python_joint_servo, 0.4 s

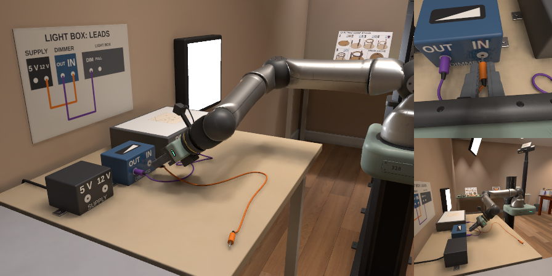R joints 99 90 78 101 -146 86 -79, 369 -586 842, -2 -81 -59, -100 2 0, 10. Torso joints 505. Base. Camera 1092 -58 1220, -83 -44 -33, -47 88 0
arm.servo_j([1.723, 1.574, 1.369, 1.756, -2.551, 1.500, -1.380])
arm.gripper.move(0.010)
torso.move(0.505)
base.move(0.000, 0.000, 0.000)

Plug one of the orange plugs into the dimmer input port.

arm.servo_j([1.725, 1.576, 1.374, 1.722, -2.551, 1.474, -1.403])
arm.gripper.move(0.000)
torso.move(0.503)
